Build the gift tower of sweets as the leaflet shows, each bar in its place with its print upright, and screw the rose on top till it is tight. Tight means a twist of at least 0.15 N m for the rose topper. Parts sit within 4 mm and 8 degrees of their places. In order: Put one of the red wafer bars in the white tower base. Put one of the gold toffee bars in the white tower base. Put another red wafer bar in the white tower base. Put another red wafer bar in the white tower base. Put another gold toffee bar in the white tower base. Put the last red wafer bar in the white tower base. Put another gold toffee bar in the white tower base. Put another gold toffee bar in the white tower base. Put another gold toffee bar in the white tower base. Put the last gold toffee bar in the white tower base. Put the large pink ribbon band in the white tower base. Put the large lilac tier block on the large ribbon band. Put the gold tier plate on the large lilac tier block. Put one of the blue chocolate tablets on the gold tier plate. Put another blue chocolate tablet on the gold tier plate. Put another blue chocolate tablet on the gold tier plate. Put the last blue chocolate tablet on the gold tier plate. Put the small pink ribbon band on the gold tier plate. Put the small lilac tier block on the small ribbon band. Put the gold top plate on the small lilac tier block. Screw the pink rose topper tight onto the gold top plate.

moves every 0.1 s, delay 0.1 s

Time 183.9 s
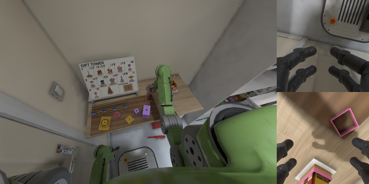C553 R537655362504600508412500547095t518444647i518555647m482555647r482445647e542622286 L444731261500600500543500410021t518518646i518482647m482482647r482518647e457634193 E486553

R461497452493465502500
R462497453494470501500e498479464 Le500501500
R464498455495475501500e500482467 Le500502500
R470498462496484501500
R478500471498493501500
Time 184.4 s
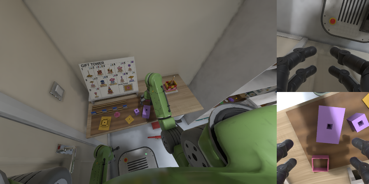C553 R518653339500600501400500500095t518444647i518555647m482555647r482445647e541616269 L444731261500600500543500410021t518518646i518482647m482482647r482518647e457635193 E486553

R488506484
R495511494499499500500
R499508499
hold
hold
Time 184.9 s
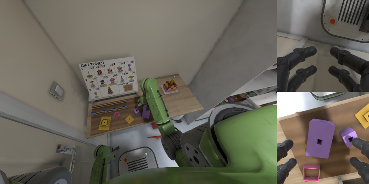C553 R515657334500600500400500497095t518444647i518555647m482555647r482445647e542618266 L444731261500600500543500410021t518518646i518482647m482482647r482518647e457635193 E486553

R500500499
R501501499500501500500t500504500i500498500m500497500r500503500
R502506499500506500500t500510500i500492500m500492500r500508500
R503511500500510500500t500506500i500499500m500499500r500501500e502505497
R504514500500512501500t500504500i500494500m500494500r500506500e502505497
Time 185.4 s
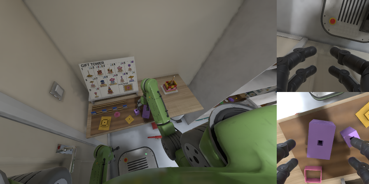C553 R515659334500600500400500505083t518452647i518551647m482551647r482449647e542619266 L444731261500600500543500410021t518518646i518482647m482482647r482518647e457635193 E486553

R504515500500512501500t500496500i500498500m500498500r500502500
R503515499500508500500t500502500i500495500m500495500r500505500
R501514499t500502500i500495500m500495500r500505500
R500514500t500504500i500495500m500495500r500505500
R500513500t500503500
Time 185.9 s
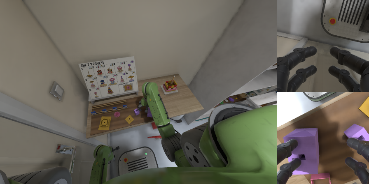C553 R516667334500600500401500517076t518453647i518545647m482545647r482455647e542623265 L444731261500600500543500410021t518518646i518482647m482482647r482518647e457635193 E486553

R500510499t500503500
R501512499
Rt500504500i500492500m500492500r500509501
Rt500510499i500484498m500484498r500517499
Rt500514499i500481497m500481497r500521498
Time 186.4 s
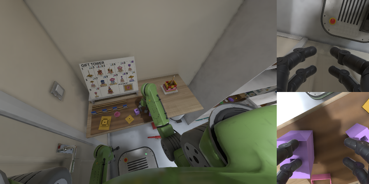C553 R517668336503600501402503517066t518455646i518538646m482537646r482456645e542624266 L444731262500600500543500410021t518518646i518482647m482482647r482518647e457635194 E486553

Rt500512500i500491499m500491499r500516500
R499509499t500505501i500503501m500503501r500506501
R498501499t500504501i500509502m500509502r500495502
R498493499t500502501i500509501m500510501r500493502
R499487500t500501500i500507500m500507500r500493501
